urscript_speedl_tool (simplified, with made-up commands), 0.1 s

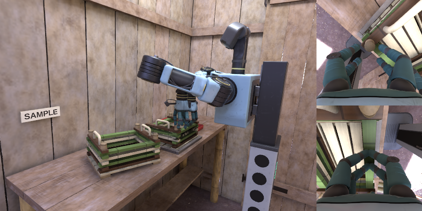R 192 320 1136, -1 100 0, 83 1 -56, 0, tips 19 -6 130, 19 4 130, -19 6 130, -19 -4 130. L 127 292 1015, 0 100 0, -19 0 98, 39, tips 18 28 130, 19 -28 131, -19 -27 131, -19 27 131. Base. Camera 437, 1 19 98, 100 -4 0

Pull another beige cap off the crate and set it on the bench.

right: speedl(in_tool([0.000, 0.000, 0.000, 0.00, 0.00, 0.00]), a=5)
right: rq_move(255)
right: set_thumb([0.000, 0.000, 0.000])
right: set_index([0.000, -0.011, -0.010])
right: set_middle([0.000, -0.006, -0.009])
right: set_ring([0.000, 0.009, -0.013])
left: speedl(in_tool([0.001, 0.002, 0.006, 0.00, 0.00, 0.00]), a=5)
left: rq_move(166)
left: set_thumb([0.000, 0.000, 0.000])
left: set_index([0.000, 0.000, 0.000])
left: set_middle([0.000, 0.000, 0.000])
left: set_ring([0.000, 0.000, 0.000])
set_base([0.000, 0.000, 0.00])
